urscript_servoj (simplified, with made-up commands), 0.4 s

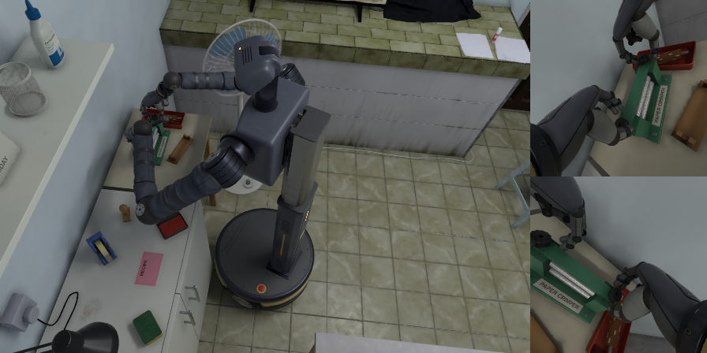R joints 49 22 -51 90 38 -71 22, 612 -60 113, 0 0 -100, 89 46 0, 35, tips 15 23 124, 24 72 125, 6 72 125, -10 40 65, -21 39 59. L joints 43 31 -51 105 36 -75 31, 555 93 114, 0 -1 -100, -92 39 0, 32, tips 24 -23 124, 24 -70 125, 6 -70 125, -10 -40 66, -21 -39 60. Torso joints 727. Base. Camera -340 826 1418, 23 -52 -82, -89 -46 4
right: servoj([0.8629, 0.3876, -0.8979, 1.5623, 0.6545, -1.2463, 0.3779])
right: rq_move(163)
right: set_thumb([0.015, 0.023, 0.124])
right: set_index([0.024, 0.072, 0.125])
right: set_middle([0.006, 0.072, 0.125])
right: set_ring([-0.010, 0.040, 0.065])
right: set_little([-0.021, 0.039, 0.059])
left: servoj([0.7577, 0.5491, -0.8821, 1.8382, 0.6242, -1.3139, 0.5386])
left: rq_move(169)
left: set_thumb([0.024, -0.023, 0.124])
left: set_index([0.024, -0.070, 0.125])
left: set_middle([0.006, -0.070, 0.125])
left: set_ring([-0.010, -0.040, 0.066])
left: set_little([-0.021, -0.039, 0.060])
set_torso([0.727])
set_base([0.000, 0.000, 0.0000])

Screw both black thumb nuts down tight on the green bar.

right: servoj([0.8769, 0.4023, -0.8989, 1.5321, 0.7672, -1.2011, 0.2171])
right: rq_move(184)
right: set_thumb([0.015, 0.024, 0.124])
right: set_index([0.024, 0.065, 0.125])
right: set_middle([0.006, 0.065, 0.125])
right: set_ring([-0.010, 0.041, 0.066])
left: servoj([0.7315, 0.5434, -0.8789, 1.8940, 0.5210, -1.4033, 0.6833])
left: rq_move(183)
left: set_thumb([0.015, -0.025, 0.124])
left: set_index([0.023, -0.064, 0.125])
left: set_middle([0.006, -0.066, 0.125])
set_base([0.000, 0.000, 0.0013])
